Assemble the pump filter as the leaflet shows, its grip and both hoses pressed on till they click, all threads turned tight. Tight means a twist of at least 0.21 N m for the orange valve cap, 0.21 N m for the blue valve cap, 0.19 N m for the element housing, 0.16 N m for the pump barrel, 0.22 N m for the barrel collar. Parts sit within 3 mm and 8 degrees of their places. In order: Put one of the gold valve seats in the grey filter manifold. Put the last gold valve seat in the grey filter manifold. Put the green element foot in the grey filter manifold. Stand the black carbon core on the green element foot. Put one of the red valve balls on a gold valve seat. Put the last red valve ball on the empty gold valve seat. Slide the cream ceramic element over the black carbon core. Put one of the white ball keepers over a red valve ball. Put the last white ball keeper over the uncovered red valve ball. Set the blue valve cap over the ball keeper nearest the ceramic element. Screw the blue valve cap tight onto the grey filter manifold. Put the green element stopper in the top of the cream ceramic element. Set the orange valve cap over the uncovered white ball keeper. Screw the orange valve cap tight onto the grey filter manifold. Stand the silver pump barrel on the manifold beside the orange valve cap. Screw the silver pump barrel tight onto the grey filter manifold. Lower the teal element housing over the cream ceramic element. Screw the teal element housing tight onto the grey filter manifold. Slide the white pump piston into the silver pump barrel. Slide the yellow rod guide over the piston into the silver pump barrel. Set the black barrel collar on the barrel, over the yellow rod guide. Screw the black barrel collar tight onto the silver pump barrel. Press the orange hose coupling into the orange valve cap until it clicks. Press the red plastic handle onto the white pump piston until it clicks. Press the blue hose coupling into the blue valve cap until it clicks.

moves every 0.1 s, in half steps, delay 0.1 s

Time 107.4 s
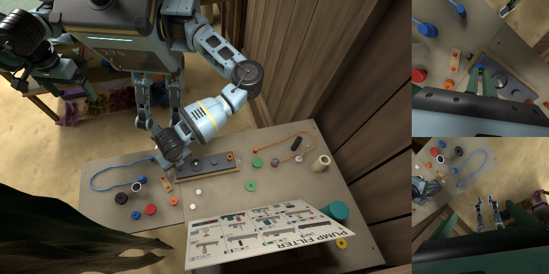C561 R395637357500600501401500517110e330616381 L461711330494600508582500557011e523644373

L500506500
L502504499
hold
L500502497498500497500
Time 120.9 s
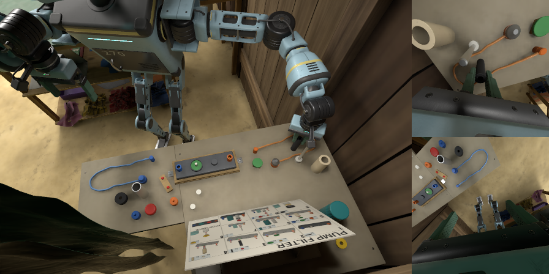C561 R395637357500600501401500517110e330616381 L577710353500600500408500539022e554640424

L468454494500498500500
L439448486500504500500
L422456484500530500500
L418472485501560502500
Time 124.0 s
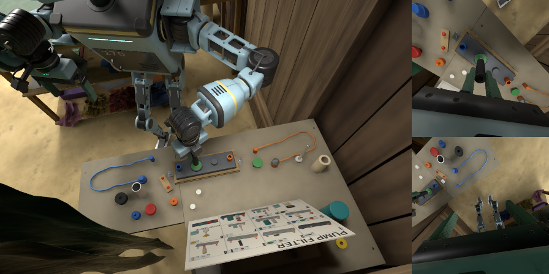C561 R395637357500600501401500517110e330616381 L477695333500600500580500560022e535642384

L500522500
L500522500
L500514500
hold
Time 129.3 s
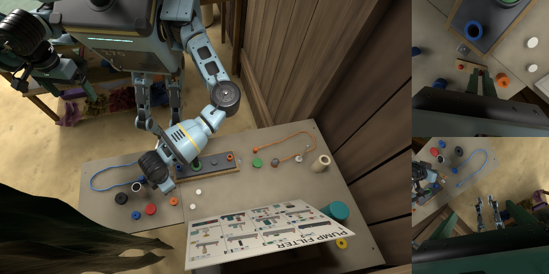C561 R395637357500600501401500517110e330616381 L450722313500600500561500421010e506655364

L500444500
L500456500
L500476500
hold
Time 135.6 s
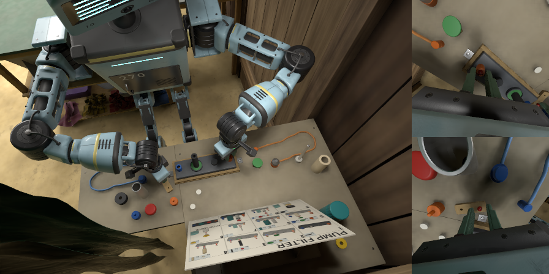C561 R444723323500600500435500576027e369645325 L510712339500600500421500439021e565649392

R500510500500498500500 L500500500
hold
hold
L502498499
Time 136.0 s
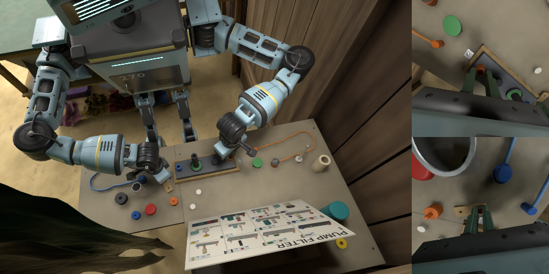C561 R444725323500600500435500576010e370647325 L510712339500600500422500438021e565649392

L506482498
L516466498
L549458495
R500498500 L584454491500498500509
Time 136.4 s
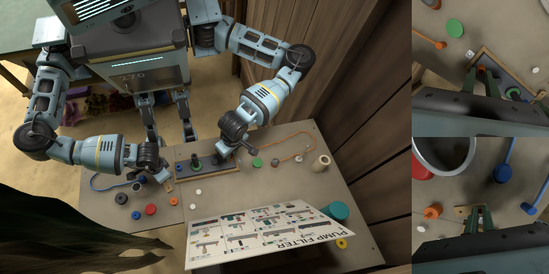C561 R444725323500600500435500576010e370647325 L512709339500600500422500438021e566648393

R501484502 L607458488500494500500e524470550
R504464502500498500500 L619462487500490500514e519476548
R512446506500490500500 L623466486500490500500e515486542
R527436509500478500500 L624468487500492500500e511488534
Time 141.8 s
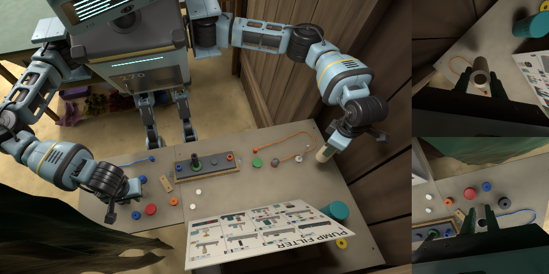C561 R426700294501600500402501481021e356635326 L588681331500600499433499426040e571637405

R483548481 L387468501501526502500
R496530495 L380486502501528502500e498492494
L377496501501524502500e496492488
L376498503501522502500e494496482
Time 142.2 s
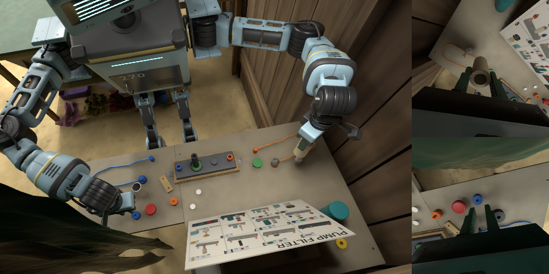C561 R420709288500600500402500481021e354640326 L565672331500600499422500438040e571635406

L376500503501520502500e490500470
L376498503501520502500e485498461
L376500503501522502500e481492456
L376500503500522500500
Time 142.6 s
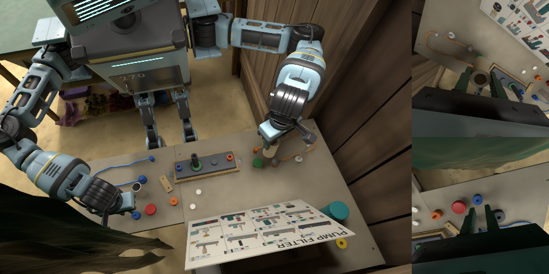C561 R420709288500600500402500481021e354640326 L539672332500600500413500450040e569634400

L376498503500520503500
L377500501500520503500
L377498501500522500500
L376500503500528500500e447486428
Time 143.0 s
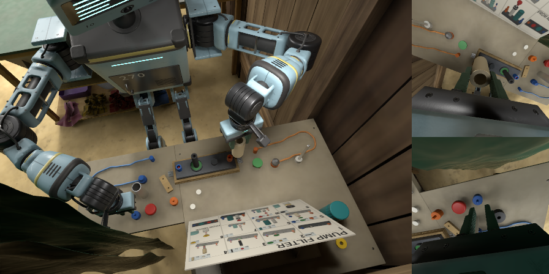C561 R420709288500600500402500481021e354640326 L512671332500600500407500464040e563633387

R500500500 L378502503501532502500
L391508503501522502500
L406516502500510500500
L436520502
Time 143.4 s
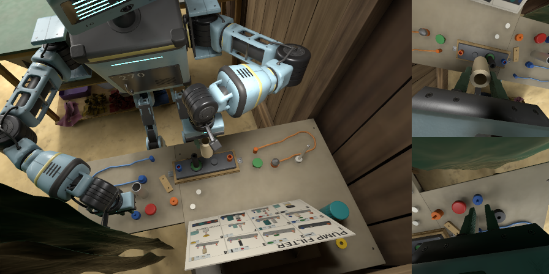C561 R420709288500600500402500481021e354640326 L487672332500600500401500483040e551631372

L466522501
L488514501
hold
hold
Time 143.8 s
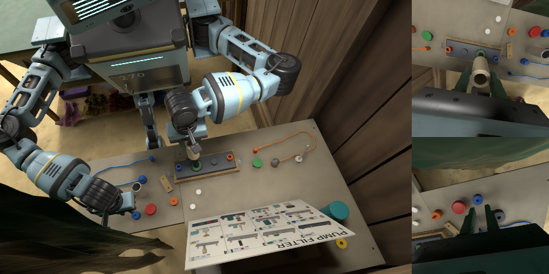C561 R420709288500600500402500481021e354640326 L477676333500600500401500485040e545632367

hold
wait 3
L498504504493500501500
L496508508487500500500
L497508510487500500500
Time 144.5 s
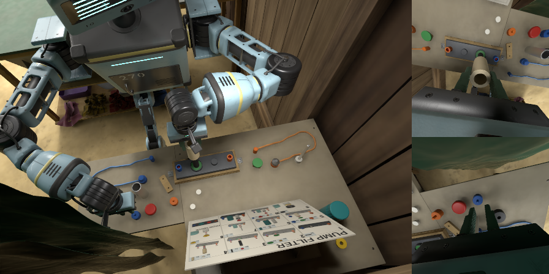C561 R420709288500600500402500481021e354640326 L477676333500600498401500485040e545633367

L499506508490500497500
L500506503
L500506500
hold
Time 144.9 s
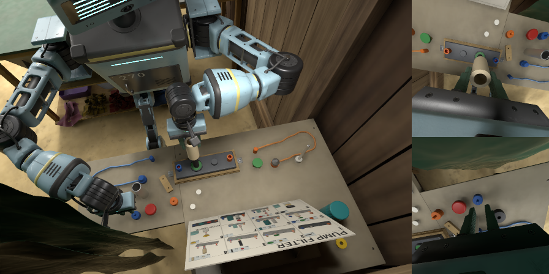C561 R420709288500600500402500481021e354640326 L477678334502600491401500484040e546633368

L500502500
L500504497501500502500
L501504494506500501500
L499506493512500503500e494496495
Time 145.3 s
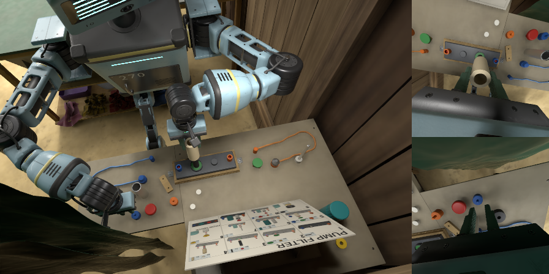C561 R420709288500600500402500481021e354640326 L477678334501600491401500484040e546633368

L499506493515500503500
L501508494512500503500
hold
hold
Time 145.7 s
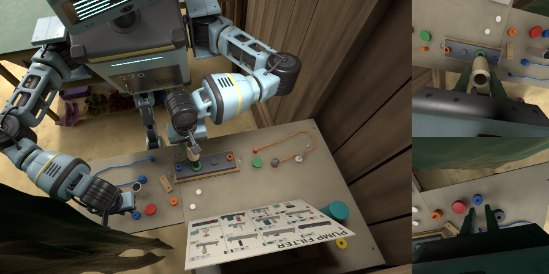C561 R420709288500600500402500481021e354640326 L477678333500600500401500484040e545632367

hold
L500498500
L500490500
L500490500
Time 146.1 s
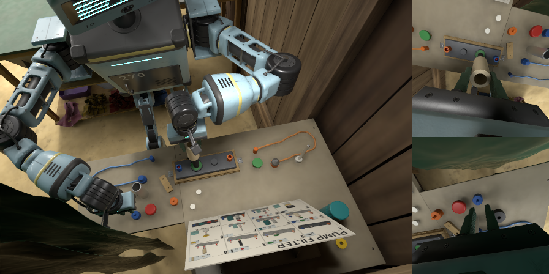C561 R420709288500600500402500481021e354640326 L477678333500600500401500485040e545632367

hold
hold
L500498500
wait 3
L499504506489500499500
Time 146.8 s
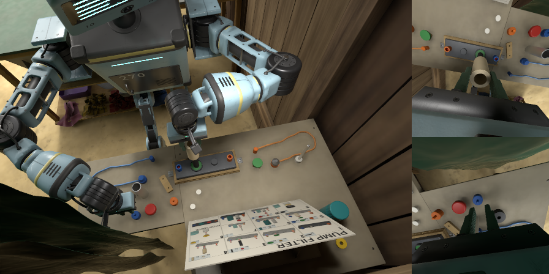C561 R420709288500600500402500481021e354640326 L477677333500600500401500485040e545632367

L499508511480500497500
L499506508486500498500
L500504503494500499500
L500504500
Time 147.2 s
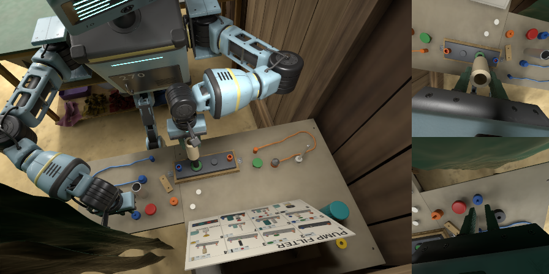C561 R420709288500600500402500481021e354640326 L477678334501600491401500484040e547632368

L500504497
L500504497503500500500
L499504496507500502500
L499506493512500503500
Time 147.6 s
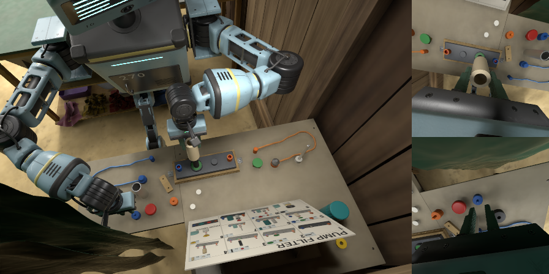C561 R420709288500600500402500481021e354640326 L477678334501600491401500484040e546632368

L501506492517500502500
hold
L500508497504500502500
hold
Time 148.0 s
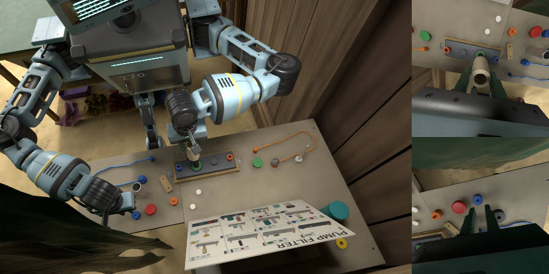C561 R420709288500600500402500481021e354640326 L477678333500600500401500484040e545633367

hold
L500498500
L500490500
L500488500
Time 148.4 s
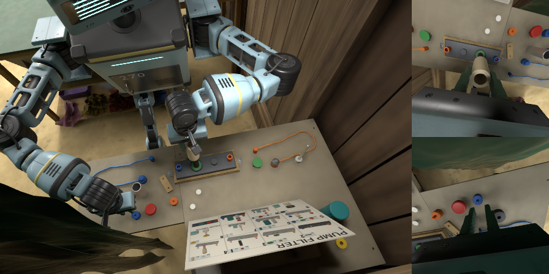C561 R420709288500600500402500481021e354640326 L477678333500600500401500485040e545633367

hold
hold
hold
hold
hold
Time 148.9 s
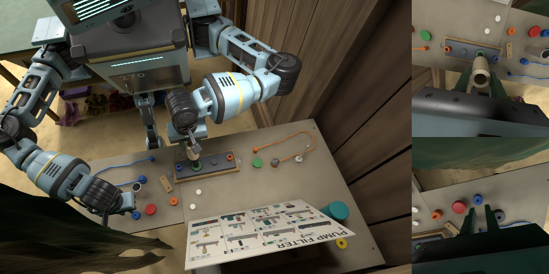C561 R420709288500600500402500481021e354640326 L477676333500600500401500485040e545632367

hold
L499502506493500498500
L499504508488500497500
L499506508487500500500
L499506506490500500500
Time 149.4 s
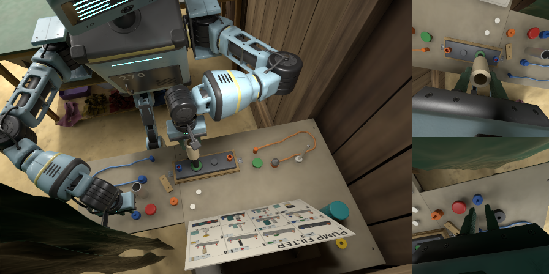C561 R420709288500600500402500481021e354640326 L477677334501600494401500485040e546632367

L501506504494500499500
L500504500
L500504500
L499502498
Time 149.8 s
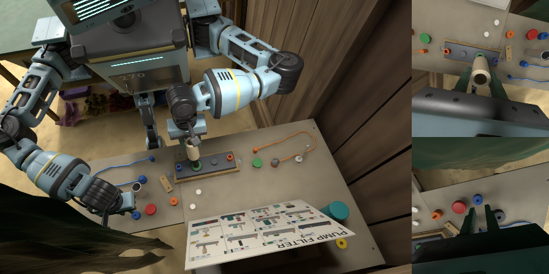C561 R420709288500600500402500481021e354640326 L477678334501600491401500484040e547633368

L500502497503500500500
L501500494506500501500
L501502494511500501500
L501502494514500502500
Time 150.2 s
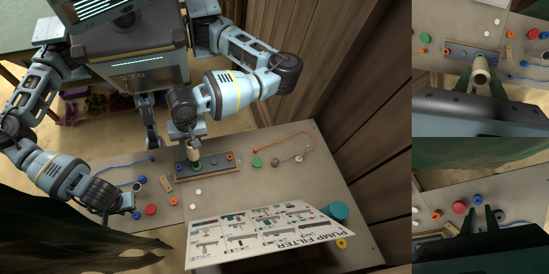C561 R420709288500600500402500481021e354640326 L477679334501600494401500485040e546633368

L501502494511500501500
hold
hold
hold
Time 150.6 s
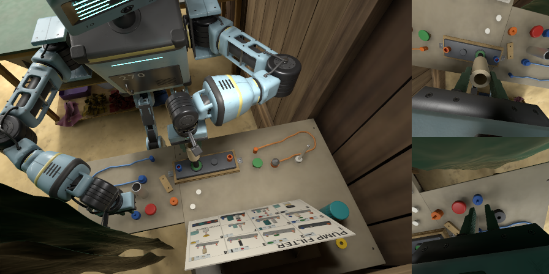C561 R420709288500600500402500481021e354640326 L477679333500600500401500484040e545634367

L500516500
L500532500
L501546502
L501552502
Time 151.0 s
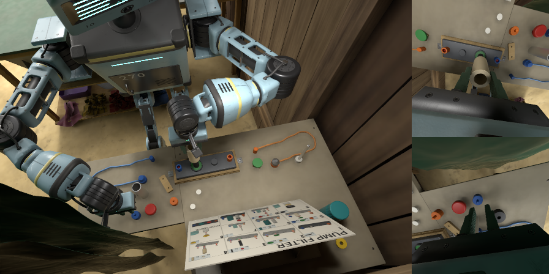C561 R420709288500600500402500481021e354640326 L477684333500600500401500484040e545636367

L500556500e504522502
L500554500
L500544500
L500532500
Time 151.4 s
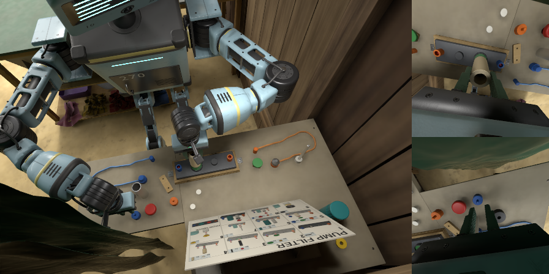C561 R420709288500600500402500481021e354640326 L477696333500600500401500484040e546641367

L500518500
hold
hold
hold
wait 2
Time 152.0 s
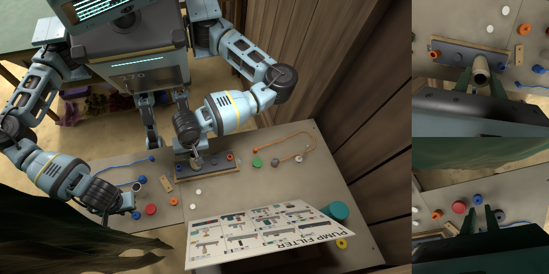C561 R420709288500600500402500481021e354640326 L477699333500600500401500484040e546643367

hold
L500500500
L502502499
L502506499
L500508500
L500506500
hold
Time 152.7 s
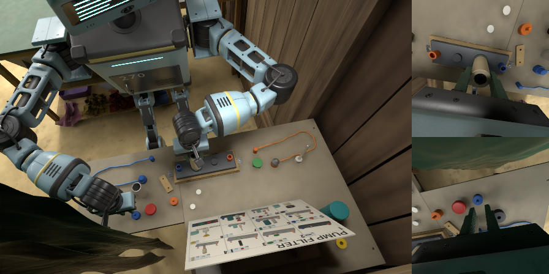C561 R420709288500600500402500481021e354640326 L477700333500600500401500484040e546644367

hold
hold
L500500500500500500511
hold
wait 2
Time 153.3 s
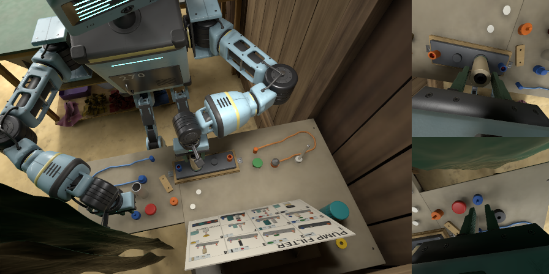C561 R420709288500600500402500481021e354640326 L477700333500600500401500484051e546644367

L500492500
L500476500
L501452494
L502432483500498500500
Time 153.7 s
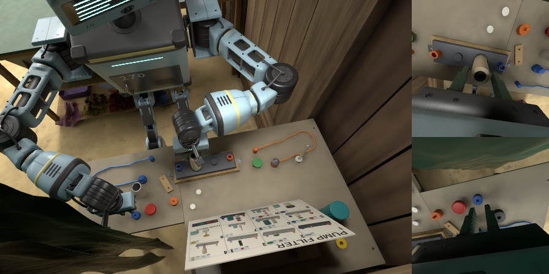C561 R420709288500600500402500481021e354640326 L478697333500600500401500484051e546643367

L505438454500484500485
L508470418500462500500
L508516405500452500500
L508562418500458500500e466522476
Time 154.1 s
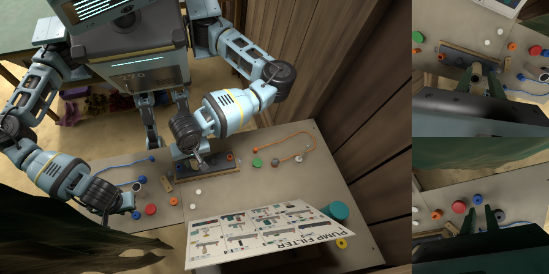C561 R420709288500600500402500481021e354640326 L479687320500600500406500467036e543638364

L504596444499472498500
L503610468497488500500
L501612484
L501604494
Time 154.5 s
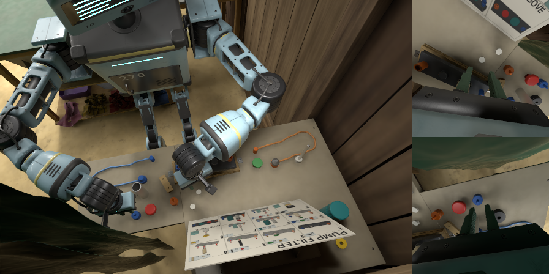C561 R420709288500600500402500481021e354640326 L480707309500600501413500451036e536645360

L500584500
L500558500
L500532500
hold
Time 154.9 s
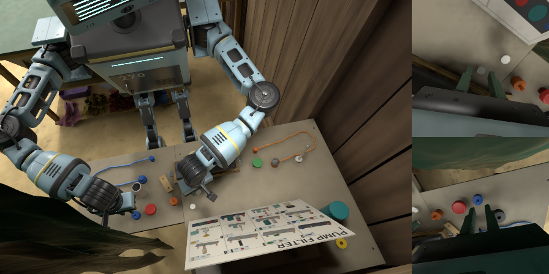C561 R420709288500600500402500481021e354640326 L480723309500600500413500451036e535654361

hold
L500500500
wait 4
L499508498
L498516494500500500475
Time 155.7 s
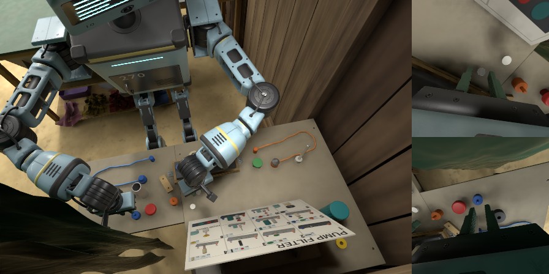C561 R420709288500600500402500481021e354640326 L480724309500600500413500451036e534655361

hold
L499504498
hold
hold
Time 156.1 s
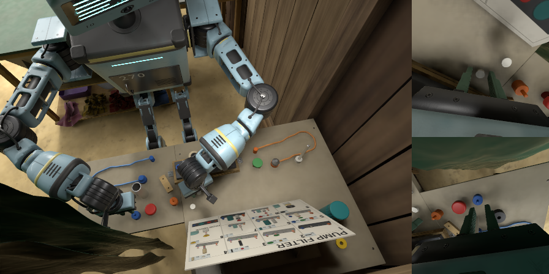C561 R420709288500600500402500481021e354640326 L479726308500600500413500451036e534656360

hold
hold
hold
L500498500
L501484502
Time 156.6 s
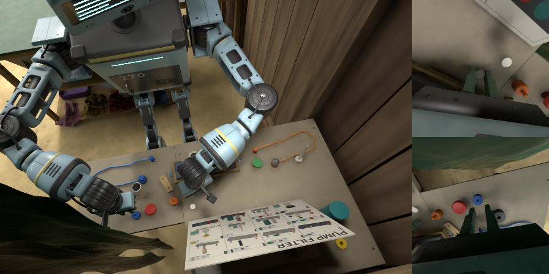C561 R420709288500600500402500481021e354640326 L479726308500600500413500451019e534656360

L505468506500498500500
L524456524500500500500
L544452544500506500500
L562452561501518502500
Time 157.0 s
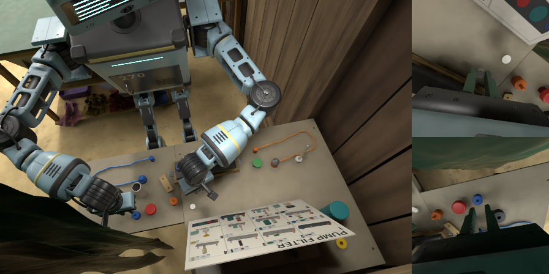C561 R420709288501600500402500481021e354640326 L481720310500600500413500451019e537653362

L572454571503530500500
L577460577502534499500
L577466577502532499500
L572476571503526500500
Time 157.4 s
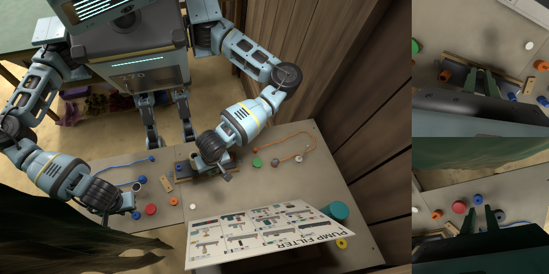C561 R420709288500600500402500481021e354640326 L496710325500600499405499468019e554648376

L563488562503520500500e551480572
L543502543502512499500e531490550
L523512523
L509514508
